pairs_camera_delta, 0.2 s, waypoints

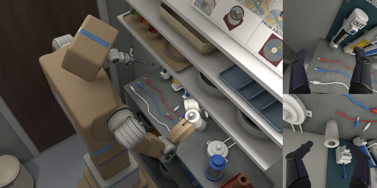R 322 123 1643, 35 29 89, -70 -55 45, 93, tips 0 -55 146, 0 54 147. L 16 -199 1860, 72 5 70, 66 28 -70, 126, tips 0 75 146, 0 -74 147. Base. Camera 1556, -4 -60 -80

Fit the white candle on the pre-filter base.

R: position x=-1 y=-5 z=+9 rotation rx=+0.5 ry=+0.1 rz=+0.0 grip=+1 thumb thumb_x=+0 thumb_y=-1 thumb_z=+0 index index_x=+0 index_y=+1 index_z=+0 | L: position x=+0 y=+0 z=+0 | base forward=+0 left=+0 turn_left=+0.0
